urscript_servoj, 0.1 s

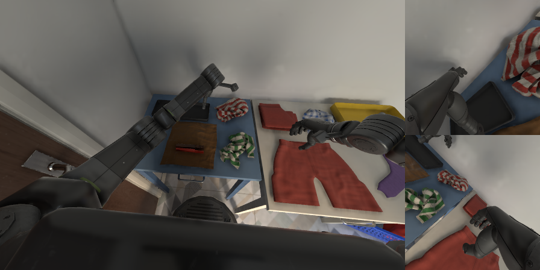R joints 56 89 -66 129 58 -50 41, 384 -340 922, 0 0 -100, 98 17 0, 50, tips 15 14 124, 21 79 125, 4 79 125, -13 79 122, -27 82 110. L joints 59 0 -48 64 6 -86 35, 629 44 887, 0 26 -97, -100 0 0, 96, tips 15 36 106, 21 -130 107, 4 -130 108, -13 -130 104, -31 -125 83. Torso joints 299. Base. Head 5 55. Camera 82 3 1377, 54 5 -84, 9 -100 -1
servoj([0.9737, 1.5553, -1.1580, 2.2556, 1.0102, -0.8759, 0.7160]) # right
rq_move(122) # right
set_thumb([0.015, 0.014, 0.124]) # right
set_index([0.021, 0.079, 0.125]) # right
set_middle([0.004, 0.079, 0.125]) # right
set_ring([-0.013, 0.079, 0.122]) # right
set_little([-0.027, 0.082, 0.110]) # right
servoj([1.0325, -0.0049, -0.8336, 1.1232, 0.0984, -1.5063, 0.6117]) # left
rq_move(0) # left
set_thumb([0.015, 0.036, 0.106]) # left
set_index([0.021, -0.130, 0.107]) # left
set_middle([0.004, -0.130, 0.108]) # left
set_ring([-0.013, -0.130, 0.104]) # left
set_little([-0.031, -0.125, 0.083]) # left
set_torso([0.299])
set_base([0.000, 0.000, 0.0000])
set_head([0.0874, 0.9575])

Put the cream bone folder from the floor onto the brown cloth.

servoj([0.9738, 1.5563, -1.1582, 2.2560, 1.0098, -0.8753, 0.7164]) # right
set_ring([-0.013, 0.080, 0.122]) # right
servoj([1.0317, -0.0050, -0.8341, 1.1221, 0.0977, -1.5045, 0.6123]) # left
set_thumb([0.015, 0.036, 0.107]) # left
set_ring([-0.013, -0.130, 0.105]) # left
set_little([-0.031, -0.125, 0.084]) # left
